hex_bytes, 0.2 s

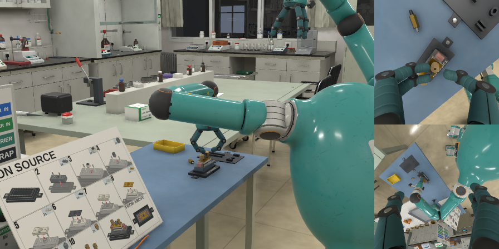R 342 60 1516, -23 97 -12, 48 1 -88, 126, tips 0 -75 146, 12 74 147, -12 74 147. L 72 496 1544, 0 100 0, 100 0 8, 22, tips 0 21 129, 12 -20 131, -12 -18 131. Base. Camera 567, 0 24 97, 100 1 0

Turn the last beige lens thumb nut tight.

8008008008008008000008008008008008008008008008008178218008007FC2BCD16800800800800800800800800800800800800
